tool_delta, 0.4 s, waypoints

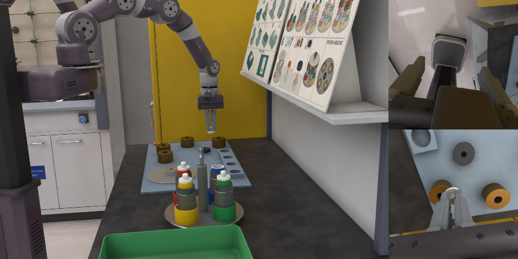R 49 351 1512, 0 100 0, -100 0 -6, 11. L -429 211 1628, 0 100 0, 96 0 -29, 94. Base. Camera 442, -1 23 97, 100 4 0

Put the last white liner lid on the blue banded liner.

R646510481500500500489 L501500500500500500500 B500500500
